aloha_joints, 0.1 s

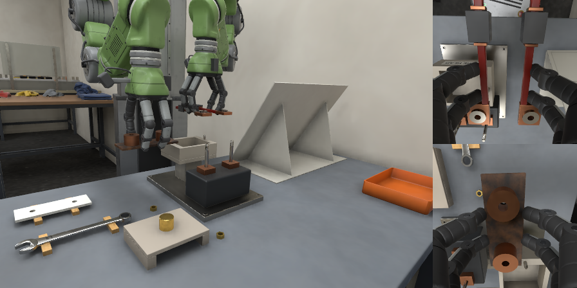R joints -10 -20 41 95 114 155 -68, 404 -137 133, 0 1 -100, -98 -21 0, 38, tips 18 -27 146, 18 27 146, -18 27 146, -18 -27 146. L joints -37 -53 73 95 117 152 75, 281 46 181, 0 0 -100, -20 98 0, 52, tips 18 34 146, 18 -34 146, -18 -34 146, -18 34 146. Torso joints 820. Base. Camera 948 -262 271, -86 45 -25, 46 89 5
[-0.648, -0.923, 1.270, 1.651, 2.035, 2.653, 1.313, 0.41, 0.018, 0.034, 0.146, 0.018, -0.034, 0.146, -0.018, -0.034, 0.146, -0.018, 0.034, 0.146, -0.181, -0.346, 0.710, 1.657, 1.988, 2.710, -1.182, 0.30, 0.018, -0.027, 0.146, 0.018, 0.027, 0.146, -0.018, 0.027, 0.146, -0.018, -0.027, 0.146, 0.820, 0.000, 0.000, 0.000]

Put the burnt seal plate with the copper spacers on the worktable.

[-0.648, -0.925, 1.274, 1.650, 2.033, 2.655, 1.311, 0.29, 0.018, 0.015, 0.141, 0.018, -0.004, 0.136, -0.018, -0.005, 0.137, -0.018, 0.004, 0.138, -0.129, -0.304, 0.499, 1.731, 2.163, 2.491, -1.064, 0.18, 0.018, -0.008, 0.140, 0.018, -0.002, 0.135, -0.018, -0.001, 0.135, -0.018, 0.002, 0.135, 0.821, 0.000, 0.000, 0.000]
